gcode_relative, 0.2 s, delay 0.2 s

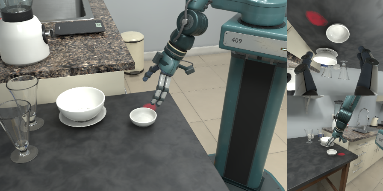R 389 -213 120, 25 -40 -88, 69 71 -13, 105, tips 0 -60 122, 10 59 123, -10 59 123. Camera 1064 180 565, -73 -45 -51, -53 85 0

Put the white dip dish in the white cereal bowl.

G91 G1 X1.1 Y-1.5 Z-13.2 A2.5 B-1.4 C-3.5 S104.7
